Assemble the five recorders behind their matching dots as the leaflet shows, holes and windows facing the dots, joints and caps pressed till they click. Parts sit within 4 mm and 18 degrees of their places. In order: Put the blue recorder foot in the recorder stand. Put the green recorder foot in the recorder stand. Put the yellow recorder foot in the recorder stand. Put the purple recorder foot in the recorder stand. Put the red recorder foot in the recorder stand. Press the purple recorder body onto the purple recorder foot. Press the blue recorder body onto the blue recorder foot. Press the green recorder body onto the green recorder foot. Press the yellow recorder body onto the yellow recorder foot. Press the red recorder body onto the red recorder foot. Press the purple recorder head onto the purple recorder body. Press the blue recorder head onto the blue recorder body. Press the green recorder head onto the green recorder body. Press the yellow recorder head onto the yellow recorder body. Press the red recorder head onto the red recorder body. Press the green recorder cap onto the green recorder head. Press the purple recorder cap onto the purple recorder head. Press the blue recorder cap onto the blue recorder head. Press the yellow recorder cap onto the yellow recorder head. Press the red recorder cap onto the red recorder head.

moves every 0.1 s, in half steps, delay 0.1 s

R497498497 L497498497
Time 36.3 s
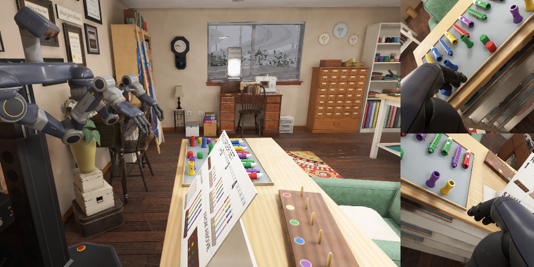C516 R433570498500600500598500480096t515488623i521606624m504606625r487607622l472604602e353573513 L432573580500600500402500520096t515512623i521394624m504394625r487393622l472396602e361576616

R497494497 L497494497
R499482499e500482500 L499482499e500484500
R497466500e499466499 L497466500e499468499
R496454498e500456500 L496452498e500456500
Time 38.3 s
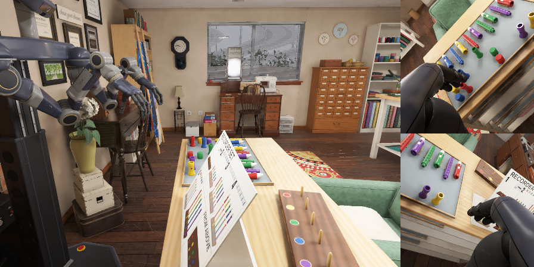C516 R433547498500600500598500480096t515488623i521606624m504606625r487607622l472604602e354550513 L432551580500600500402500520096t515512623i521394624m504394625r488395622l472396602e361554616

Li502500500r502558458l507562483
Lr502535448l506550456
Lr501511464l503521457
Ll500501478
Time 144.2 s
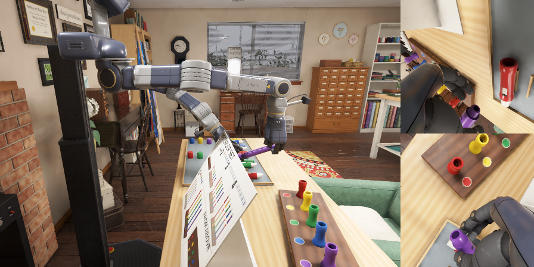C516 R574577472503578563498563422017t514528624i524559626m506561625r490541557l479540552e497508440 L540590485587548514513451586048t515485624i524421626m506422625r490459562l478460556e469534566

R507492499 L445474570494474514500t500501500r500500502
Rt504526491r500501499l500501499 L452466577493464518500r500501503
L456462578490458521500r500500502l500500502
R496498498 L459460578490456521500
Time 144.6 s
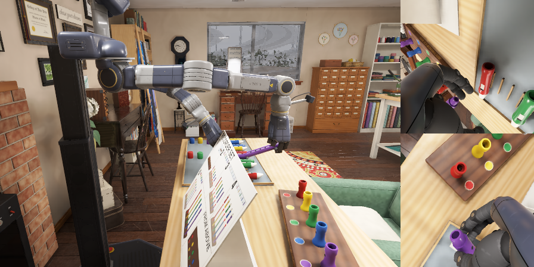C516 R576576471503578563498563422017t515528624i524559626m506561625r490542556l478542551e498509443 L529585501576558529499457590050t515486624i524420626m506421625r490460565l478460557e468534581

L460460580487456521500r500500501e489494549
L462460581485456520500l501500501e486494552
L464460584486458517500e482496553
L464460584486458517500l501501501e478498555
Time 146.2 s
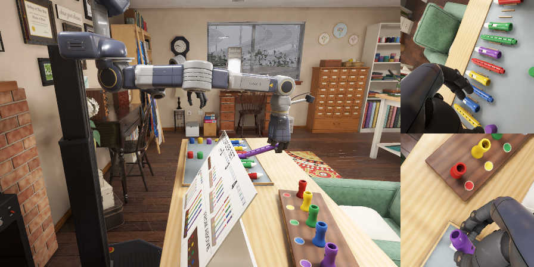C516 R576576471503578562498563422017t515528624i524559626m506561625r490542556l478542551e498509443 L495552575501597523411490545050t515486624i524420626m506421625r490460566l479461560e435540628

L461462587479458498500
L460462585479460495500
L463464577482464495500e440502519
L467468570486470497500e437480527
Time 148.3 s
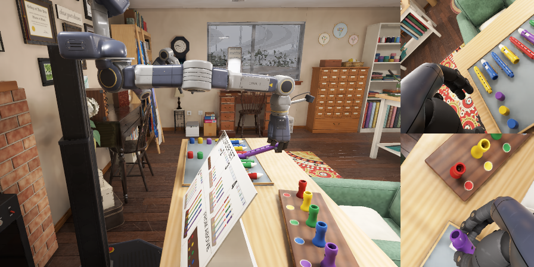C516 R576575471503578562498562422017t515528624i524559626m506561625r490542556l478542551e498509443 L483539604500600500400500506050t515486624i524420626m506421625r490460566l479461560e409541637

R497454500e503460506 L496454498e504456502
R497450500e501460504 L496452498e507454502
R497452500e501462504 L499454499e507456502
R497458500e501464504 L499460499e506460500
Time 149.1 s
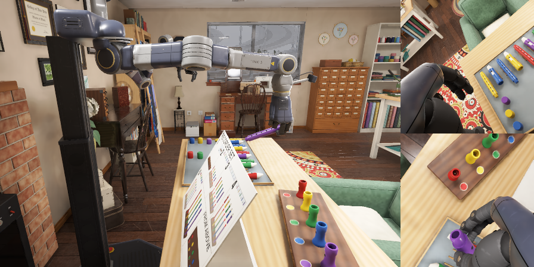C516 R576558471503578562498562422017t515528624i524559626m506561625r490542556l478542551e498492443 L483521604500600500400500506050t515486624i524420626m506421625r490460566l479461560e409524637

R496462498e501464504 L497462500e503462500
R497472500e503470506 L497472500e500470497
R497486500e503484506 Le497484494
hold
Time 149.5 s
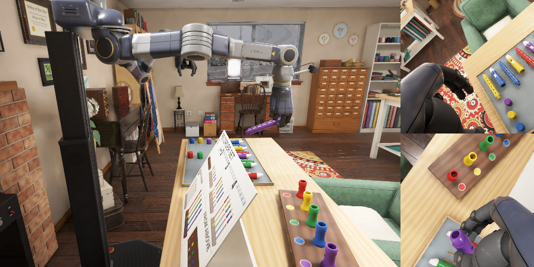C516 R576551471503578562498562422017t515528624i524559626m506561625r490542556l478542551e498484443 L482514604500600500400500506050t515486624i524420626m506421625r490460566l479461560e409516637

hold
hold
hold
B500500501
B500500510
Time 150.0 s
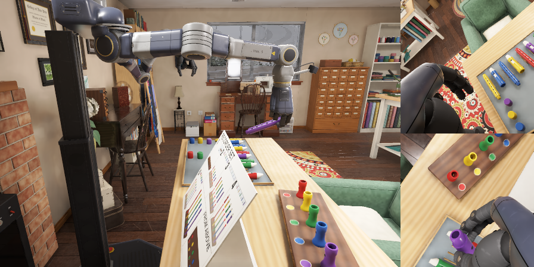C516 R576551471503578562498562422017t515528624i524559626m506561625r490542556l478542551e498484443 L483515604500600500400500506050t515486624i524420626m506421625r490460566l479461560e408516637

B500500527
B500500544
B499499555
B499499558
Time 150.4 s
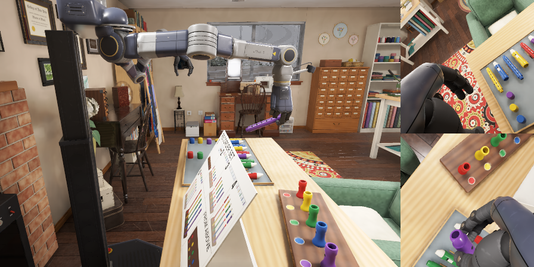C516 R579551484499578563504563422017t515528624i524559626m506561625r490542556l478542551e503483451 L476514610500600500400500499050t515486624i524420626m506421625r490460566l479461560e399516638

B499500554
B500500542
L499498496 B500500525
hold
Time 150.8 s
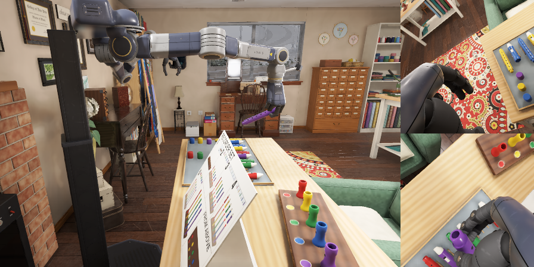C516 R580551515489578561516562423017t515528624i524559626m506561625r490542556l478542551e511483469 L458515622500600500402500483050t515486624i524420626m506421625r490460566l479461560e379516637

hold
hold
hold
R494498500501500499500
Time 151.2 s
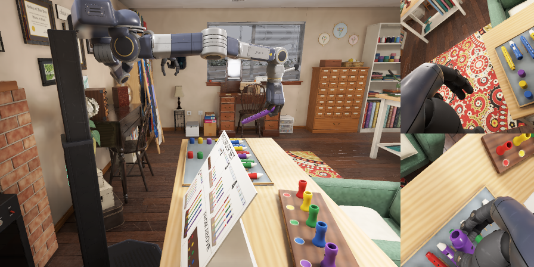C516 R581551517488578561517562424017t515528624i524559626m506561625r490542556l478542551e512484471 L457514623500600500402500481050t515486624i524420626m506421625r490460566l479461560e377516636

hold
hold
hold
hold
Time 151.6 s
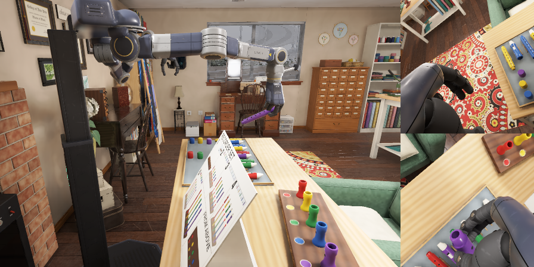C516 R581551517488578562517563424017t515528624i524559626m506561625r490542556l478542551e512483470 L457514623500600500402500481050t515486624i524420626m506421625r490460566l479461560e377516636

hold
Re500520503 Le503502500
Rt505526491r500501500e499532501
Re498534504
Re498532507
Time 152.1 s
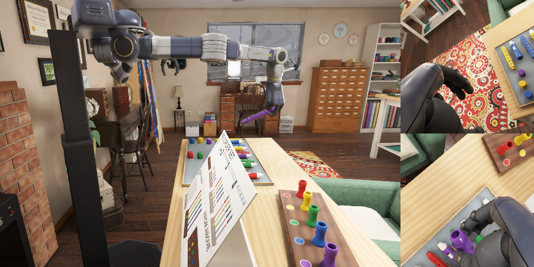C516 R581551517488578562517563424017t516528624i524559626m506561625r490543556l478542551e512487469 L457515623500600500402500481050t515486624i524420626m506421625r490460566l479461560e377516636

Re498532510
Re498528510
Re498526513
Re497528514
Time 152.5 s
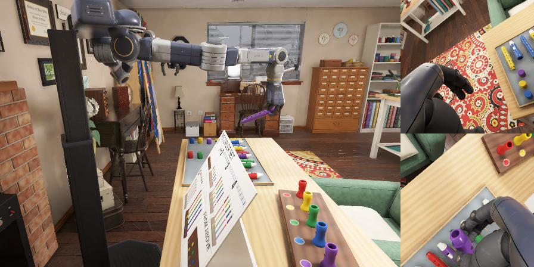C516 R581551517488578562517563424017t516528624i524559626m506561625r490543556l478542551e511493470 L457515623500600500402500481050t515486624i524420626m506421625r490460566l479461560e377516636

Re497526517
Re497522517
hold
Rt502526491
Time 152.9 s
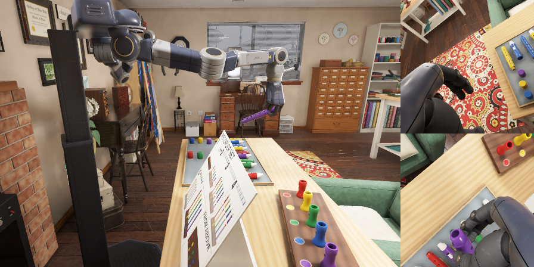C516 R581551517488578562517563424017t516528624i524559626m506561625r490543556l478542551e511499472 L457514623500600500402500481050t515486624i524420626m506421625r490460566l479461560e377516636

hold
hold
R500496477497504497500
R502496453495508491500
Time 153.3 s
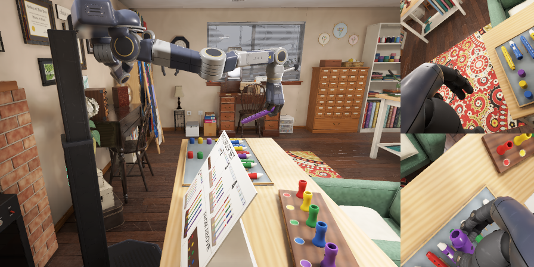C516 R581551517488578561517562424016t516528624i524559626m506561625r490543556l478542551e511500472 L457514623500600500402500481050t515486624i524420626m506421625r490460566l479461560e377516636

R501500429489512486500
R499504409483516480500
R495508397482518476500
R492510394482520476500
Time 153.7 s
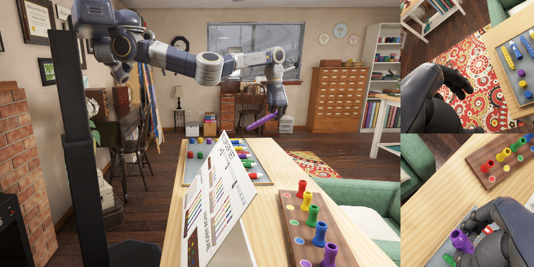C516 R582552500505584553516552416017t515528624i524559626m506561625r490543556l478542551e508504459 L457514623500600500402500481050t515486624i524420626m506421625r490460566l479461560e377516636

R491510392479522476500
R491508392478522474500
R491510392479522473500
R491510392481522474500e456520445
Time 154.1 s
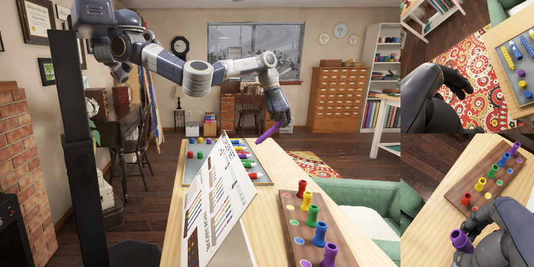C516 R581554475530588537510536407016t515528624i524559626m506561625r490543556l478542551e498510443 L457514623500600500402500481050t515486624i524420626m506421625r490460566l479461560e377516636

R491508392481520474500e456516451
R491508392479520473500e456516457
R491510392479522473500e457518464
R492508394479522473500e458520471
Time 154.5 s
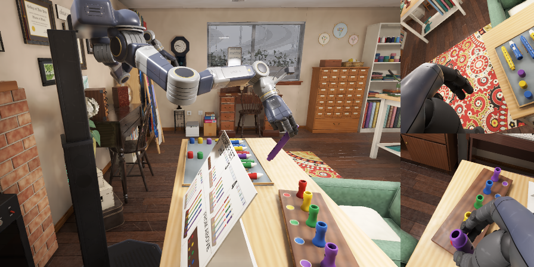C516 R581557450552584517501520402016t516528624i524559626m506561625r490543556l478542551e488515431 L457514623500600500402500481050t515486624i524420626m506421625r490460566l479461560e377516636

R494506395479522473500e459518475
R494506392479520473500e464516479
R494506390485516478500e465510478
R497504387492510486500e468502478
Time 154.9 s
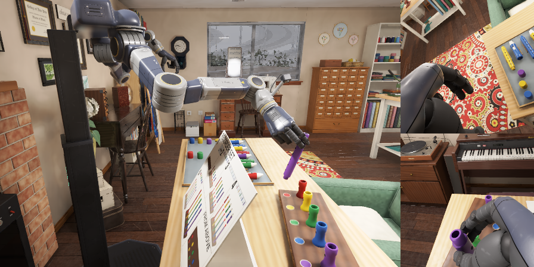C516 R580558426568573496488506401016t516528624i524559626m506561625r490543556l478542551e478519425 L457514623500600500402500481050t515486624i524420626m506421625r490460566l479461560e377516636

R498502383496506493500e474494478
R498500380e478488480
R500496381e486484483
R502496381e495480486
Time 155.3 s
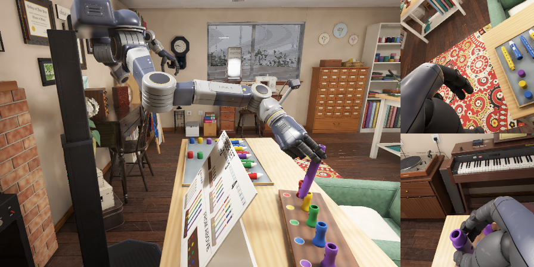C516 R580559399571569491484504401016t516528624i524559626m506561625r490543556l478542551e472518420 L457514623500600500402500481050t515486624i524420626m506421625r490460566l479461560e377516636

R504496383e506478492
R505494384e516478499
R508498395e528480506
R509504414e536482515
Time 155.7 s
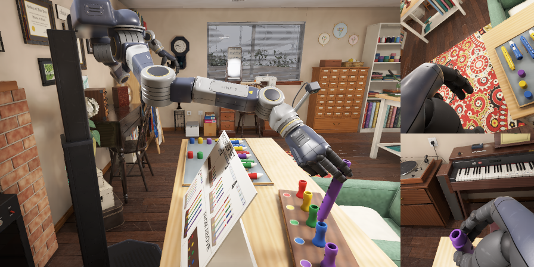C516 R582559373571569491484504401016t516528624i524559626m506561625r490543556l478542551e472513418 L457514623500600500402500481050t515486624i524420626m506421625r490460566l479461560e377516636

R505512442
R503518469
R502514490
hold
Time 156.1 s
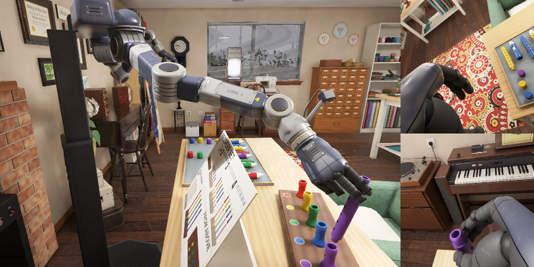C516 R583562362571569492485504401016t516528624i524559626m506561625r490543556l478542551e479511421 L457514623500600500402500481050t515486624i524420626m506421625r490460566l479461560e377516636

Rt501526491m499489495
hold
hold
hold
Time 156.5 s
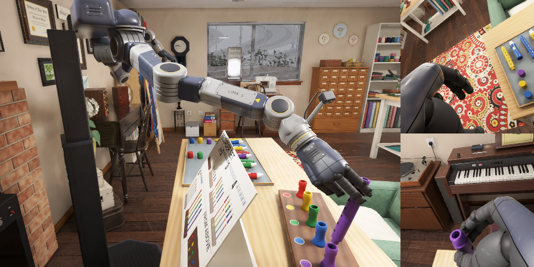C516 R583563362571569491484504401016t514528624i524559626m505561625r490543556l478542551e480511422 L457514623500600500402500481050t515486624i524420626m506421625r490460566l479461560e377516636

R499498501
R498498504
hold
hold
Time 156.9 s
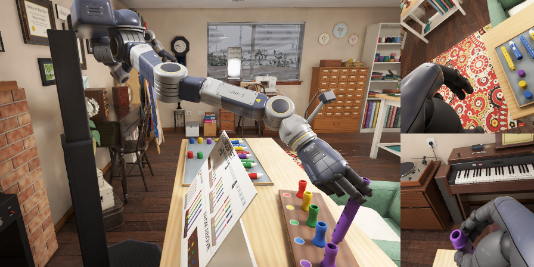C516 R584563362571569491484504401016t514528624i524558626m505561625r490543556l478542551e480511422 L457514623500600500402500481050t515486624i524420626m506421625r490460566l479461560e377516636

R497498500
hold
R497500503499500501500
R494504503498498504500
R494506503
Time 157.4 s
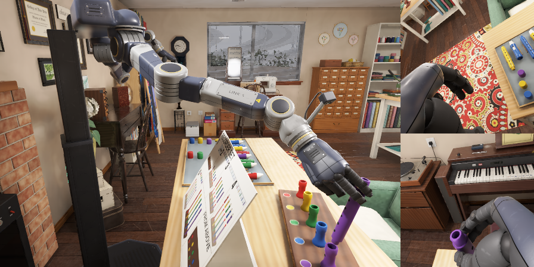C516 R584563362571570491484503401016t514528624i524559626m505561625r490543556l478542551e480511422 L457514623500600500402500481050t515486624i524420626m506421625r490460566l479461560e377516636

R496506501501498501500
R499506501
R499504501
R500502500499500499500
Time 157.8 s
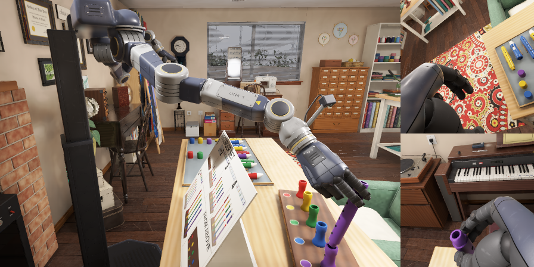C516 R584565363570571492486503401016t514528624i524558626m505561625r490543556l478542551e481512423 L457514623500600500402500481050t515486624i524420626m506421625r490460566l479461560e377516636

R500500500
R493500501499500493500
R480500502497500486500
R467502504496500479500t503525491i497486494
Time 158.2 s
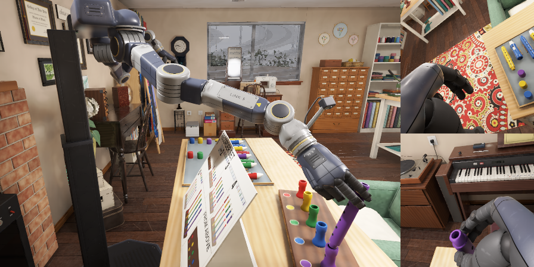C516 R584566363571569492486503401016t514528624i524559626m505561625r490543556l478542551e480513423 L457514623500600500402500481050t515486624i524420626m506421625r490460566l479461560e377516636

R459506506495500474500
R466504508495500477500
R484500507499500487500
hold
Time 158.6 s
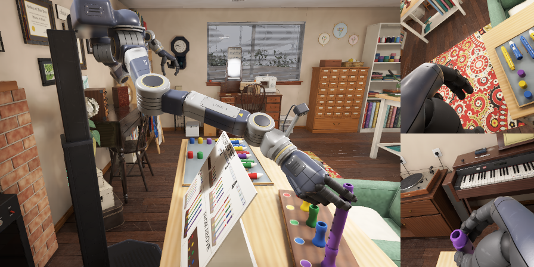C516 R577567364582557489486501401016t514528624i523559626m505561625r490543556l478542551e467520419 L457514622500600500402500481050t515486624i524420626m506421625r490460566l479461560e377516636

hold
hold
R490502501499500496500t504530489i498484493m500487494
R484506501497500491500i498483493
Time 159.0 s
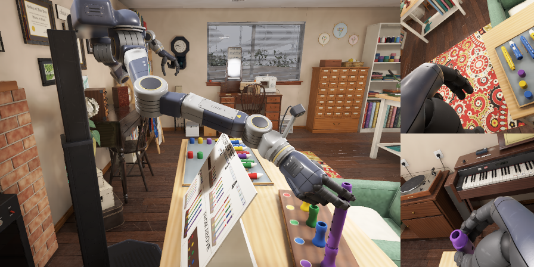C516 R577567364582556490486502401016t514528624i523559626m505561625r490543556l478542551e466521419 L457515623500600500402500481050t515486624i524420626m506421625r490460566l479461560e377516636

R487510501499500493500t504531489
R493514501i496485494e500518511
R497516500e505518514
R499520501e507516516
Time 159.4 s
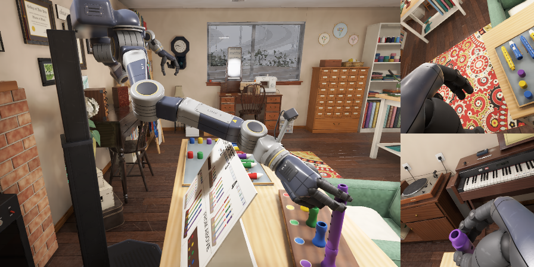C516 R576568364585552489486501401016t516528624i526558625m506561625r490543556l478542551e464524420 L457514623500600500402500481050t515486624i524420626m506421625r490460566l479461560e377516636

R500524500e505514514
R499526499501500501500e505514511
R499526499
R500522500
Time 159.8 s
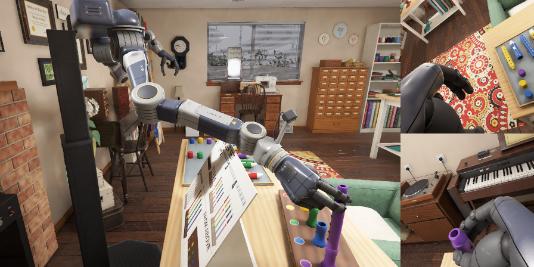C516 R576569364585551489487501401016t517528624i525558626m506561625r490543556l478542551e465526422 L457515623500600500402500481050t515486624i524420626m506421625r490460566l479461560e378516636

R500516500t502531488m499486494
R497506500
R497500500
R497494500
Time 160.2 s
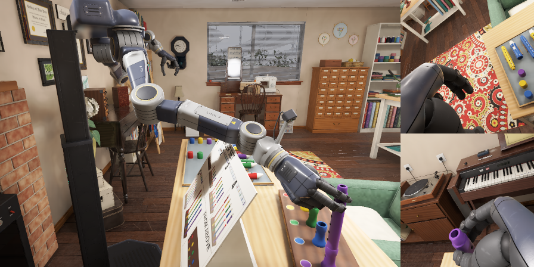C516 R575569364585551489487501401016t516528624i525558626m505561625r490543556l478542551e464527422 L457515623500600500402500481050t515486624i524420626m506421625r490460566l479461560e378516636

R497490500
R497488500
hold
hold
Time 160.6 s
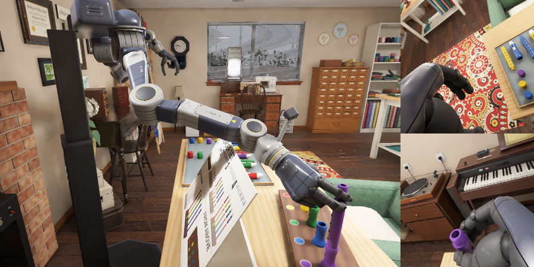C516 R576567364585552489486501401016t515528624i525558626m505561625r490543556l478542551e463526421 L457514623500600500402500481050t515486624i524420626m506421625r490460566l479461560e378516636

hold
hold
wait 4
R497502500t503520494i498490496m500491496
R497506500t500503499i500498499m500498499
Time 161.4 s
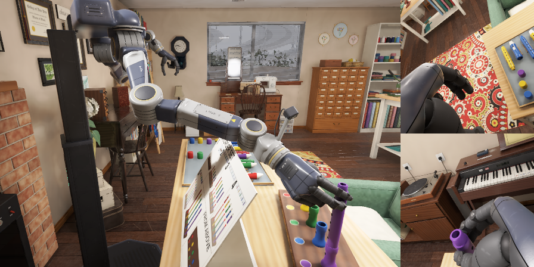C516 R575567364585552489486501401016t515528624i525558626m505561625r490543556l478542551e463526421 L457514623500600500402500481050t515486624i524420626m506421625r490460566l479461560e377516636

R497504503t500499500i500501500m500501500
R496500501t500498500i500502500m500502500
R494496500t500497500i500504500m500504500
R492492500t500495500i500508500m500506500r500499501l500499501
